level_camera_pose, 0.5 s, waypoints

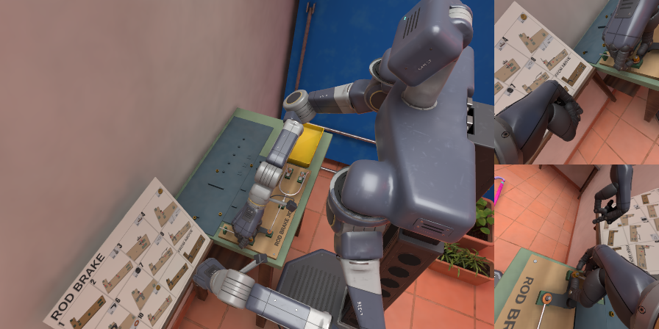R 5 981 515, 0 100 1, -59 1 -81, 8, tips 17 30 107, 18 64 108, 7 43 74, -10 40 66, -21 39 59. L -90 940 361, 0 100 0, 66 -1 -75, 0, tips 21 -44 80, 18 -47 124, 6 -44 74, -10 -40 66, -22 -39 60. Base. Camera 1005, 0 76 65, 100 0 0
R501745379500600501441501419008t500500500i500500500m500500500r500500500l500500500 L478735340500600500566499425000t500500500i500500500m500500500r500500500l500500500 B500500500

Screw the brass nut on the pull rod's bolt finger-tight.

R501745378500600500472500404008i501500500 Li500499500
